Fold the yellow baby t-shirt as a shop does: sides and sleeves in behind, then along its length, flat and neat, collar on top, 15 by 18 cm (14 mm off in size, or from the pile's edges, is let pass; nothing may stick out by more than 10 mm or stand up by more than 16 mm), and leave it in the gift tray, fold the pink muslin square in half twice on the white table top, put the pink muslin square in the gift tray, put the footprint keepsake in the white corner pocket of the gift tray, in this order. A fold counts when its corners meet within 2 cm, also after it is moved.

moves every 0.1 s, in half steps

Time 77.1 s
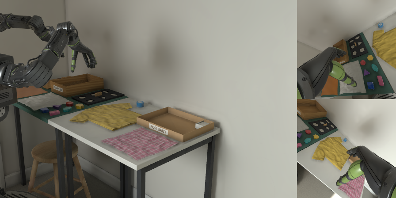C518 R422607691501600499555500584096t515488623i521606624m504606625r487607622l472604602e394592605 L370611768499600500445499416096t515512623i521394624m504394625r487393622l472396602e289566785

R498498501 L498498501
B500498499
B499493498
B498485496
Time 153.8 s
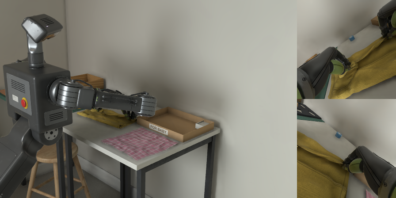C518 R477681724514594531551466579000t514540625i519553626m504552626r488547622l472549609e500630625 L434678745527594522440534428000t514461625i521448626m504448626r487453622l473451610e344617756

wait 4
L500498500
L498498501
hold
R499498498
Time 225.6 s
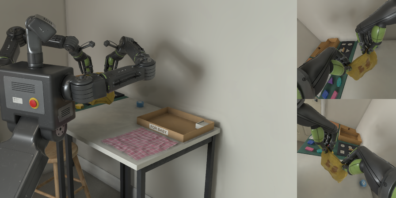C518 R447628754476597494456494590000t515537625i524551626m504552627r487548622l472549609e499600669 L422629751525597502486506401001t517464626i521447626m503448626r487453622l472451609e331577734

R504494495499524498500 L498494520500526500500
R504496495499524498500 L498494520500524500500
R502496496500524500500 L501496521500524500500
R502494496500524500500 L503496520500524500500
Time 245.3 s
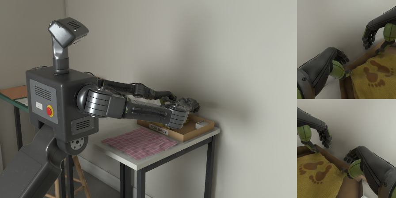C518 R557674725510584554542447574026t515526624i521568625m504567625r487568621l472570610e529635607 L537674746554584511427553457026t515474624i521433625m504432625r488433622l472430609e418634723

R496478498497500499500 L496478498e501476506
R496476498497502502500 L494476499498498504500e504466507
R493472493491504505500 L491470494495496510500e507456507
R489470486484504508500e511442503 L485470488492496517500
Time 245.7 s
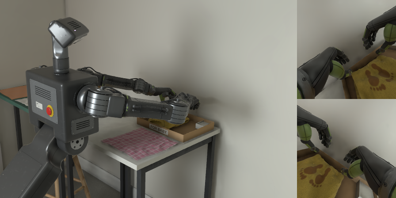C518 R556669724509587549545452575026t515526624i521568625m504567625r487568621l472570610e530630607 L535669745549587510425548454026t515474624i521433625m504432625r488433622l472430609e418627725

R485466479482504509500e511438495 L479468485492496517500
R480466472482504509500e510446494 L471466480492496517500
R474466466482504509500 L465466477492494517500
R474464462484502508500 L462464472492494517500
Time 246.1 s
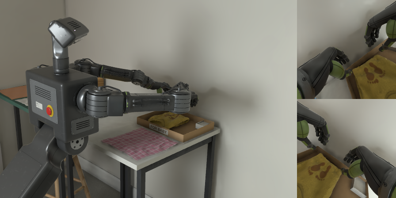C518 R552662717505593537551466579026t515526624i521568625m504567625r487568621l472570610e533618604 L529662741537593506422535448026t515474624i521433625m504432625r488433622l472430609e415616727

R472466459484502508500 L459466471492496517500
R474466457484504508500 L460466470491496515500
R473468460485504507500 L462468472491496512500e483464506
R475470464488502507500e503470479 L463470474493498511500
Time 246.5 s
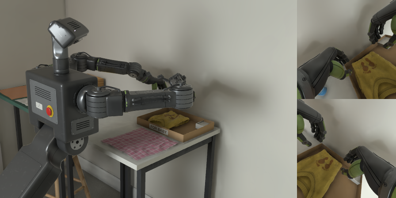C518 R547656708501596527555477581026t515526624i521568625m504567625r487568621l472570610e534611599 L520656735527596501420523444026t515474624i521433625m504432625r488433622l472430609e411608729

R477474467490502506500 L466474479495498510500
R481478474492502503500 L474478481496498509500
R489488486 L484488489
R497496495498500501500
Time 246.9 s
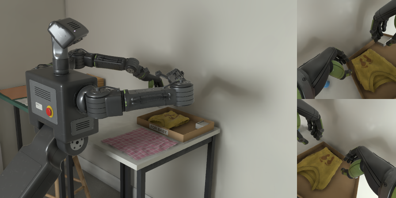C518 R544652703499597523556482581026t515526624i521568625m504567625r487568621l472570610e535607596 L515652732522598499420518443026t515474624i521433625m504432625r488433622l472430609e408604730

R499498498
hold
L499498498
hold
hold
L499496498
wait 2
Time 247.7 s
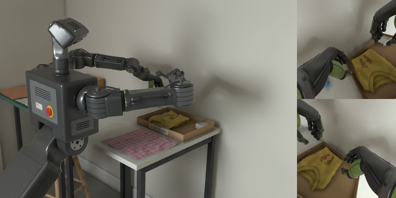C518 R544652703498597522556482581026t515526624i521568625m504567625r487568621l472570610e535607595 L515652731522598499420518443026t515474624i521433625m504432625r488433622l472430609e408604730

L499498498
R497498499
R494500499t500488500i500512500m500512500r500512500l501512500 L498502497t500512500i500488500m500488500r500489500l500488500
R490506499503500498500t500480500i500520500m500519500r500520500l500517500 L497506495502500496500t500520500i500480500m500480500r500482500l500483501
R486510497507500496500l501514500 L497510492503500493500m500483500l501485500
R483514496507500496500m500509500 L498514489505502492500r500489499
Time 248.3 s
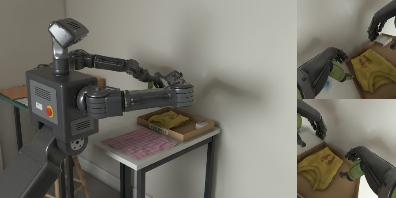C518 R543654703500597525556480580060t515510625i521585626m504584626r487586621l472586610e535608595 L516654731524597500420520443060t515490625i521415625m504415625r488417622l472413610e408606730

R481516495509498495500l500504499 L497516488506502491500l501497499
R481518495510498494500 L497520488505502490500
R481520495512498493500 L497522488505502490500
R479522497512498493500 L497522488507502489500
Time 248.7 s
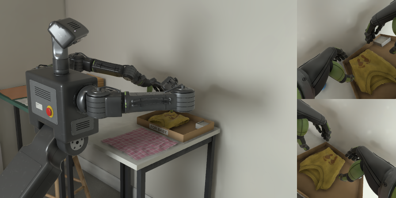C518 R539658703504595532553471580066t515506624i521587625m504587626r487588621l472589609e536613592 L516658728531595504421528446066t515494624i521413625m504413625r488412621l473411609e406610731

R481524495512500493500 L497522488508502486500
R482524497512500493500e500522496 L497524488508502486500e494530501
R483526496514498492500e498534489 L497526488509502488500e494530501
R486526497514498492500 L496526490509502488500e493538500
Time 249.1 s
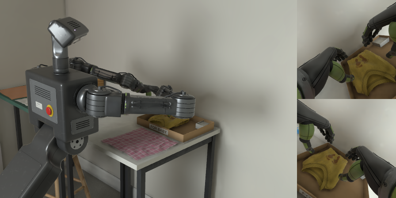C518 R536663702508592539551462577066t515506624i521587625m504587626r487588621l472589609e536619590 L516663726540591509423538449066t515494624i521413625m504413625r488412621l473411609e404617732

R492530495512498493500 L496528493507502489500e494540499
R495524496510498494500 L496524498505502490500e494530499
R495524496 L496524498503500493500
R496524498 L496524498
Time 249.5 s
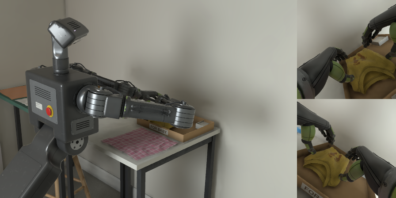C518 R534670702512587547548453575066t515506624i521587625m504587626r487588621l472589609e535627587 L515670725547587513426547451066t515494624i521413625m504413625r488412621l473411609e403624732

R499522498 L499522498
R499520498 L499522498
R497518499502500499500 L499518498
R497518499 L497516499
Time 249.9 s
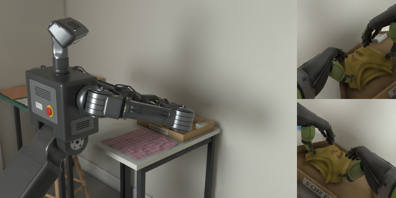C518 R534674702512587547548453575066t515506624i521587625m504587626r487588621l472589609e534631587 L516674725547587513426547451066t515494624i521413625m504413625r488412621l473411609e403628731

R499514498 L497514499
R500510500 L497512499
R498508501 L497508499
R497502499
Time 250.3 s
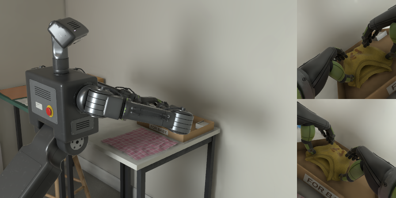C518 R534678702512587548547453574066t515506624i521587625m504587626r487588621l472589609e534633587 L515678725547587513426547451066t515494624i521413625m504413625r488412621l473411609e403630731

hold
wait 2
R498498501 L498498501
R497498502 L497498502
R493498504 L495498503
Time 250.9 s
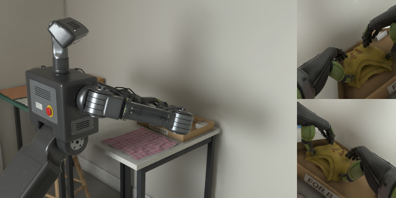C518 R534678702512587548547453574066t515506624i521587625m504587626r487588621l472589609e534633588 L515678725547587513426547451066t515494624i521413625m504413625r488412621l473411609e403630731

R491496505 L493498504
R493496507 L493498504
R493498507 L495498503
R494498506 L495498503
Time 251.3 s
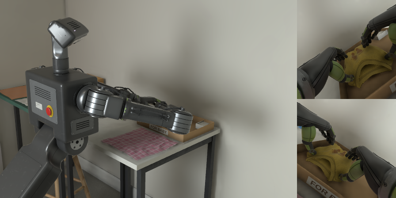C518 R532678704512587548547453574066t515506624i521587625m504587626r487588621l472589609e533633589 L514678726547587513426547451066t515494624i521413625m504413625r488412621l473411609e402630731

R495498503
hold
hold
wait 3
R499492498 L498492501
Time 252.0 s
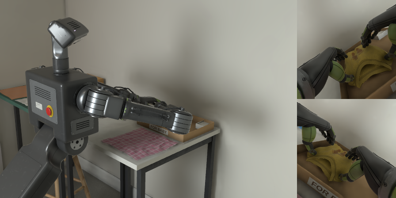C518 R532678704512587548547453574066t515506624i521587625m504587626r487588621l472589609e533634590 L514678727547587513426547451066t515494624i521413625m504413625r488412621l473411609e401630731

R499486498 L498486501
R499482498 L497480499
R497478499e504482502 L499478498
R497474499 L499474498
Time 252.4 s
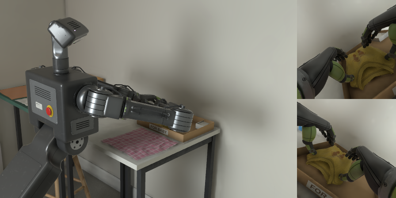C518 R532675704512587548547453574066t515506624i521587625m504587626r487588621l472589609e534631590 L514675727547587513426547451066t515494624i521413625m504413625r488412621l473411609e401628732

R499472498498500501500 L499472498e502478503
R499470498495502503500 L497470499498498504500e505468504
R502466499490504504500 L497466502495496510500
R504464495485506507500 L495462503493494516500
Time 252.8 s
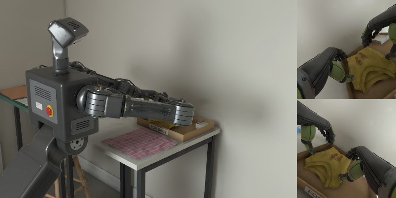C518 R532668704511590543550458575066t515506624i521587625m504587626r487588621l472589609e535626591 L514668727542590511425542449066t515494624i521413625m504413625r488412621l473411609e402621732

R510464489481508507500 L491462505492492517500
R517464485481508507500 L487464506493492519500
R519462481481508507500 L485464507493492519500
R524464478484508508500 L484464508493492516500
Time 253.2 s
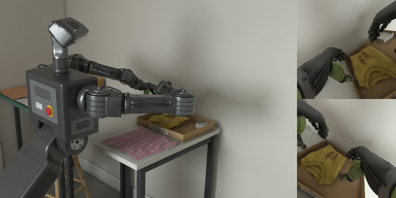C518 R537660700508595529558472577066t515506624i521587625m504587626r487588621l472589609e536616592 L511660729529595508424528442066t515494624i521413625m504413625r488412621l473411609e404612732

R525466475484506508500e501458494 L480464510493492516500e503482498
R525468475485506507500 L479468508493494516500e501464497
R523468476486506504500 L479470508494494513500e502460496
R521474480489504505500 L484472508496494509500e502468496
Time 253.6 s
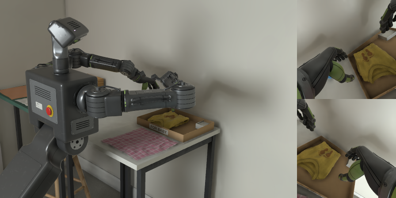C518 R542654694505598518562483576066t515506624i521587625m504587626r487588621l472589609e536608590 L506654730519598505424517437066t515494624i521413625m504413625r488412621l473411609e404604732

R516482483490502504500 L485482507496496509500e501482497
R508486490 Le503492498
L496494500
hold
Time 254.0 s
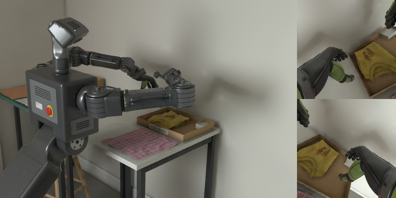C518 R544652692503599515563486576066t515506624i521587625m504587626r487588621l472589609e536606590 L505652731515599504424514436066t515494624i521413625m504413625r488412621l473411609e403602732

hold
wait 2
R498498497500492500500t500493500i500507500m500507500r500507500l500507497 L503498501502498499500
R499498494498484501500 L507498503505496497500
R502498492497480499500 L509500504506496499500
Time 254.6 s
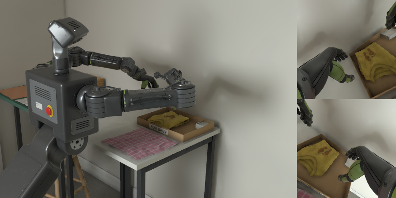C518 R544652692502599515558487580076t515501624i521593626m504592626r487593621l473592608e536606588 L506652732516599506426516435066t515494624i521413625m504413625r488412621l473411609e404602731

R500498493497478499500 L509500504506496499500
R499500494497476499500 L511500503508496497500
R500500493497474499500l499503499 L509502504510496496500
R499500491497474502500m500501500 L510502505509494495500
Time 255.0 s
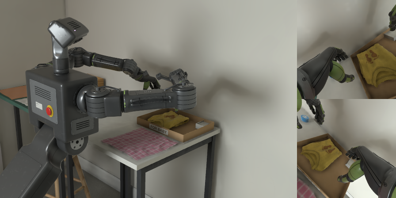C518 R544653690500599512543489590080t515499624i521594625m504594626r487595621l473593608e536607586 L508653733517598512428521434066t515494624i521413625m504413625r488412621l473411609e407602730

R499502491497472502500 L510502505509494495500
R500504493497470499500 L510504505510494496500
R500506493497470499500 L510506505510494496500
R497506492496468500500 L509506504510494496500
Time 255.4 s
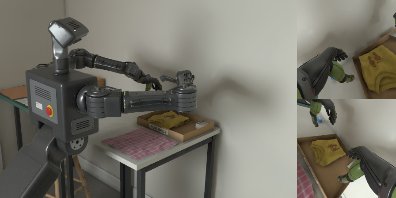C518 R545654689497600509523492597080t515499624i521594625m504594626r487595621l472595607e536609585 L511654735520596519432527432066t515494624i521413625m504413625r488412621l473411609e410604729

R497508492496468500500 L509508504510494496500
R499508494496468500500e498506513 L509508504510494496500
R499510494496466500500 L507508503510494496500
R499510494496466500500 L505510504511494495500
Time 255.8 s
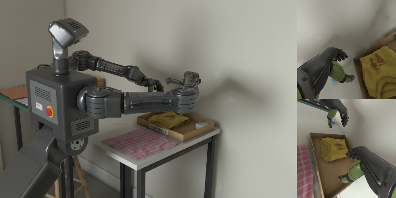C518 R545657687494600504498496600080t515499624i521594625m504594626r487595621l472595607e536611587 L514656736521594527436534431066t515494624i521413625m504413625r488412621l473411609e414606728

R499510494496466500500 L507510503511494495500
R499512494497466499500 L506512501510492496500e520504490
R500514496497466499500 L506512501510492496500
R498514497494466499500 L503512501511494495500
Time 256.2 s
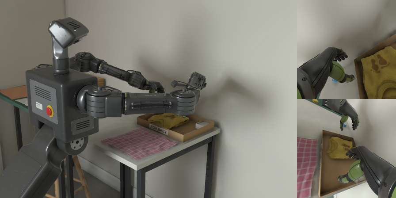C518 R545659686493600500476499597080t515499624i521594625m504594626r487595621l472595607e536615592 L515659737522591534440540431066t515494624i521413625m504413625r488412621l473411609e418607726

R496516498494466499500 L501514502511494495500
R496516498496466500500 L500514500510494496500
R497516499496468500500 L499514498510494496500
R497516499496468500500 L499512498507496496500
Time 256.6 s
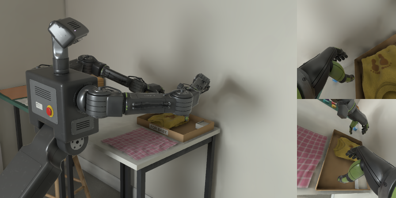C518 R545664685494600493449503586080t515499624i521594625m504594626r487595621l472595607e534617601 L516662737523587544445548432066t515494624i521413625m504413625r488412621l473411609e421611724

R497514499497470499500 L499512498503498498500
R496516500497478499500 L497516499
R497518499497486499500 L497516499
R497520499 L497516499
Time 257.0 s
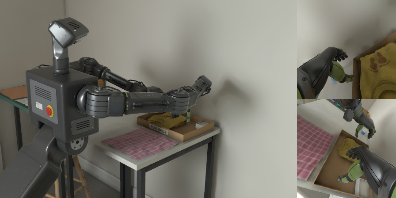C518 R545668685495599490435505576080t515499624i521594625m504594626r487595621l472595607e531619608 L516666737523586545446550432066t515494624i521413625m504413625r488412621l473411609e422613724

R497522499499498498500 L497518499
R499524498 L497518499
R499524498500500500500 L498518501
R497522499 L498516501
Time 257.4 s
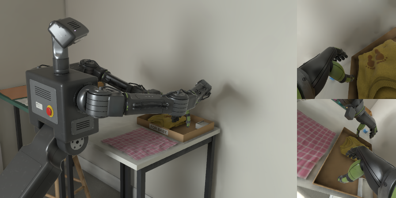C518 R545673685495599489434505575080t515499624i521594625m504594626r487595621l472595607e531622609 L516670737523586545446550432066t515494624i521413625m504413625r488412621l473411609e422616723

R496518500 L497514499e507504496
R497510499
hold
hold
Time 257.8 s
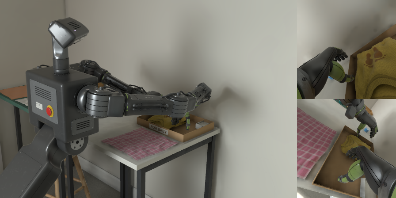C518 R545676685495599489434505575080t515499624i521594625m504594626r487595621l472595607e530623609 L516673737523586545446550432066t515494624i521413625m504413625r488412621l473411609e423617723

L497498499
hold
hold
hold
L497498502
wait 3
R497502499 L497502499
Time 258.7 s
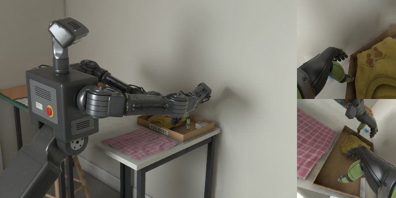C518 R545676685495599489434505575080t515499624i521594625m504594626r487595621l472595607e530623609 L516673737523586545446550432066t515494624i521413625m504413625r488412621l473411609e422617723

R497506499e497498502 L497506499
R496508500 L497510499
R497508499 L497510499
R497512499 L497512499
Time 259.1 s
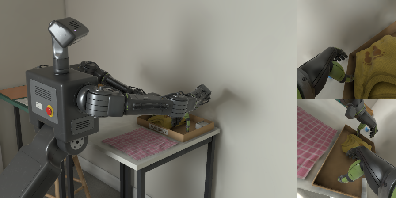C518 R545678685495599489434505575080t515499624i521594625m504594626r487595621l472595607e530624609 L516675737523586545446550432066t515494624i521413625m504413625r488412621l473411609e423618723

R496510500 L497512499
R496508500 L497510499
R496506500 L498508501
R494504501 L500504500
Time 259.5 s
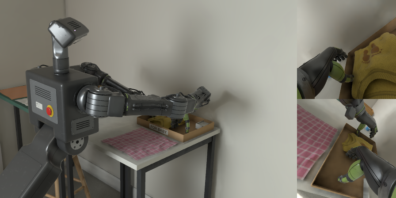C518 R545681685495599489434505575080t515499624i521594625m504594626r487595621l472595607e530625610 L516678738523586545446550432066t515494624i521413625m504413625r488412621l473411609e423620723

R494502501 L499502498
R493500504500502500500
R491498508 L498498497
R488498507500502500500 L500498496
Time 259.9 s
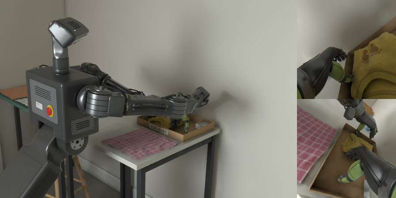C518 R543682687495599489435505576080t515499624i521594625m504594626r487595621l472595607e530625610 L516678737523586545446550432065t515493624i521413625m504413625r488412621l473411609e423620722

R490498506500504500500 L501498497
R491498505 L501498497
R491498505500502500500 L501498497t501501500
R491496505500502500500 L501498497
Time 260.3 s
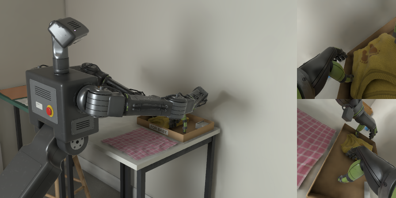C518 R542682688495599489436505577080t515499624i521594625m504594626r487595621l472595607e529626610 L517678737523586545446550432066t515494624i521413625m504413625r488412621l473411609e424620722

R491496505 L501498497
R492496503500502500500 L500498496
R492498503 L500498496
R494498501500502500500
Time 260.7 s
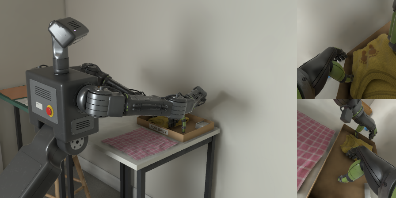C518 R541682689495599489437505578080t515499624i521594625m504594626r487595621l472595607e529626610 L517678736523586545446550432066t515494624i521413625m504413625r488412621l473411609e424621722

L499498498
R497498499
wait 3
R501496497
R503496493
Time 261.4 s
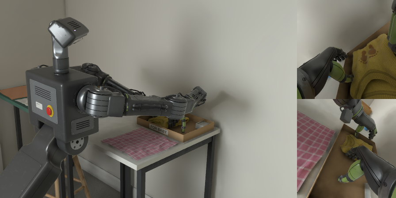C518 R541682689494599489438505578080t515499624i521594625m504594626r487595621l472595607e529626610 L517678736523586545446550432066t515494624i521413625m504413625r488412621l473411609e424621722

R505496492 L496496500
R504496491 L496494500
R504494491 L496492500
R502492492501502497500 L496490500
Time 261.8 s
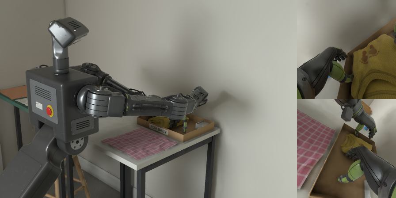C518 R542681687495599489438505578080t515499624i521594625m504594626r487595621l472595607e530626609 L517677736523586545446550432066t515494624i521413625m504413625r488412621l473411609e424620722

R501484494 L494488501
R500478493500504500500 L494486501
R500466493 L496484500
R500458493500504500500e507476493 L497480499
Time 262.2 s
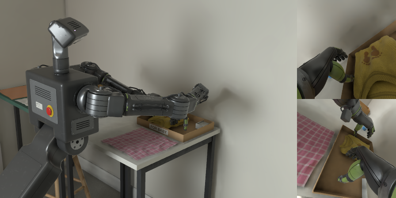C518 R543676686495599490440505580080t515499624i521594625m504594626r487595621l472595607e531624606 L516675736523586545446550432066t515494624i521413625m504413625r488412621l473411609e423619723

R499456494500504500500 L497474499
R499460494500506500500 L494470499e501482502
R498466497502514499500 L494466499e501478502
R499472498503524501500 L494466499e498478504
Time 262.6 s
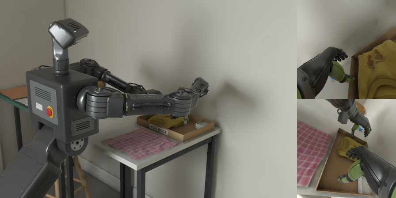C518 R543668685494599491447505585080t515499624i521594625m504594626r487595621l472595607e533620602 L516668736523586545446550432066t515494624i521413625m504413625r488412621l473411609e422615723

R499474498504530500500 L494468499498502501500
R499474498504530500500 L493474500497504502500
R498476501504532500500 L493476500492504503500
R498476501503532498500e506480472 L493478500488506503500
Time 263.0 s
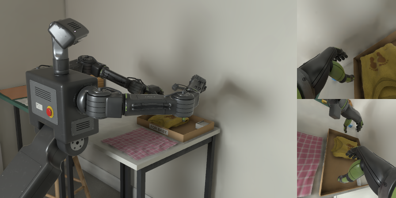C518 R543664685493600496466502594080t515499624i521594625m504594626r487595621l472595607e535617594 L515664736523588542444547432066t515494624i521413625m504413625r488412621l473411609e420611725

R498476501503532498500e504478469 L491478501489506505500
R498478501504532500500e504482472 L491478501489508505500
R498482501504532500500 L490482499489508505500
R499478503504532500500 L490480499488506503500
